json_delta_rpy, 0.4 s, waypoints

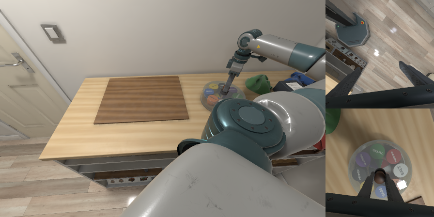R 177 -735 110, 0 0 -100, -15 99 0, 34. L 378 422 273, 0 0 -100, 0 100 0, 128. Base. Head -51 49. Camera 101 -62 574, 42 -51 -75, -77 -64 0

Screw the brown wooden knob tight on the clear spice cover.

{"right": {"position": {"x": 0.9, "y": 0.8, "z": 1.0}, "rotation": {"roll": 0.0, "pitch": 0.0, "yaw": 0.5}, "grip": 0.37}, "left": {"position": {"x": 0.1, "y": 0.0, "z": -0.1}, "rotation": {"roll": -0.1, "pitch": 0.0, "yaw": 0.0}}, "base": {"forward": 0.1, "left": 0.0, "turn_left": 0.0}}
